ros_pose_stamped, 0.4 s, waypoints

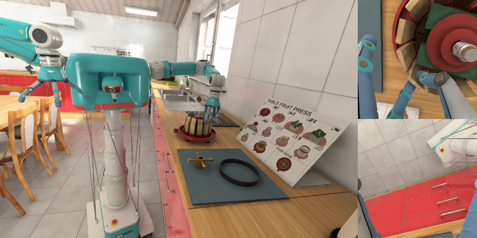R 372 -240 245, 1 0 -100, -13 99 0, 126, tips 0 -95 108, 95 0 109, 0 95 109, -93 0 110. L 432 446 127, 9 -12 -99, -85 -52 -1, 2, tips 0 6 123, 76 0 122, 0 -9 123, -76 0 122. Base. Camera 1104 -155 416, -81 48 -32, 49 87 8
right_pose: {position: {x: 0.3723, y: -0.2403, z: 0.2454}, orientation: {x: -0.063, y: 0.998, z: 0.000, w: 0.003}}
right_gripper: {position: 0.1261}
right_thumb: {thumb_x: 0.0000, thumb_y: -0.0946, thumb_z: 0.1077}
right_index: {index_x: 0.0949, index_y: 0.0000, index_z: 0.1087}
right_middle: {middle_x: 0.0000, middle_y: 0.0951, middle_z: 0.1086}
right_ring: {ring_x: -0.0928, ring_y: 0.0000, ring_z: 0.1101}
left_pose: {position: {x: 0.4324, y: 0.4456, z: 0.1271}, orientation: {x: 0.870, y: -0.488, z: 0.067, w: 0.032}}
left_gripper: {position: 0.0021}
left_thumb: {thumb_x: 0.0000, thumb_y: 0.0064, thumb_z: 0.1229}
left_index: {index_x: 0.0756, index_y: 0.0000, index_z: 0.1215}
left_middle: {middle_x: 0.0000, middle_y: -0.0090, middle_z: 0.1230}
left_ring: {ring_x: -0.0756, ring_y: 0.0000, ring_z: 0.1216}
base: {forward: 0.0000, left: 0.0000, turn_left: 0.000}

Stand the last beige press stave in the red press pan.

right_pose: {position: {x: 0.3727, y: -0.2397, z: 0.2451}, orientation: {x: -0.063, y: 0.998, z: -0.001, w: 0.008}}
right_thumb: {thumb_x: 0.0000, thumb_y: -0.0947, thumb_z: 0.1077}
right_index: {index_x: 0.0952, index_y: 0.0000, index_z: 0.1085}
right_middle: {middle_x: 0.0000, middle_y: 0.0948, middle_z: 0.1089}
right_ring: {ring_x: -0.0948, ring_y: 0.0000, ring_z: 0.1082}
left_pose: {position: {x: 0.4324, y: 0.4456, z: 0.1251}, orientation: {x: 0.870, y: -0.488, z: 0.067, w: 0.032}}
left_gripper: {position: 0.0037}
left_thumb: {thumb_x: 0.0000, thumb_y: 0.0083, thumb_z: 0.1232}
left_index: {index_x: 0.0764, index_y: 0.0000, index_z: 0.1216}
left_middle: {middle_x: 0.0000, middle_y: -0.0107, middle_z: 0.1230}
left_ring: {ring_x: -0.0764, ring_y: 0.0000, ring_z: 0.1216}
base: {forward: 0.0001, left: 0.0000, turn_left: -0.001}
